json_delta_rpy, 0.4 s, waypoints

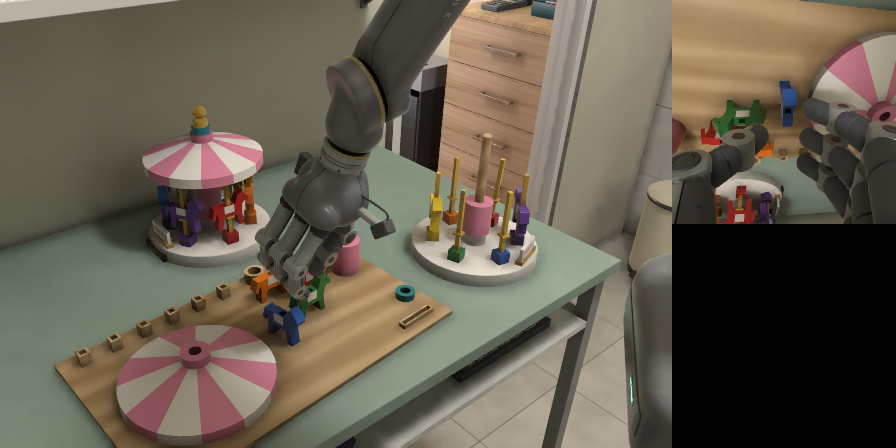R 564 -114 137, 30 1 -95, 42 90 14, 29, tips 0 -27 176, 30 25 178, 0 25 179, -30 25 178. Base. Camera 273 569 635, 29 -82 -50, -94 -34 1

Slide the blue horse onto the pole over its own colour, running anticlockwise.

{"arm": {"position": {"x": 8.9, "y": 13.9, "z": -23.8}, "rotation": {"roll": -1.7, "pitch": -1.0, "yaw": 4.6}, "thumb": {"thumb_x": 0.0, "thumb_y": -0.1, "thumb_z": -0.1}, "index": {"index_x": 0.0, "index_y": -0.9, "index_z": 0.0}, "middle": {"middle_x": 0.0, "middle_y": -0.1, "middle_z": -0.1}, "ring": {"ring_x": 0.0, "ring_y": 0.5, "ring_z": 0.1}}}
